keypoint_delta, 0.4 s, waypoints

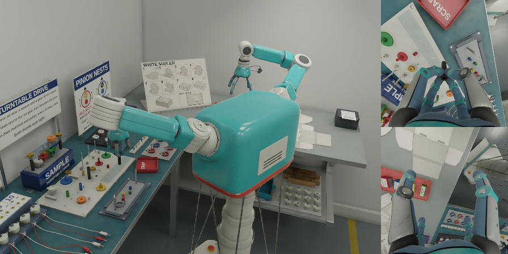R 292 681 1755, -1 100 -1, -71 -1 -70, 126, tips 0 -73 123, 72 0 123, 0 72 123, -72 0 123. L -260 798 1266, 0 100 1, 100 0 0, 6, tips 0 9 122, 10 0 122, 0 -10 122, -10 0 122. Base. Camera 925, 2 46 89, 100 -5 0

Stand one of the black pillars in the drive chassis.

R500500500 L570480462494500499506500499t500485490i479500486m500522486r522500486 B500500500
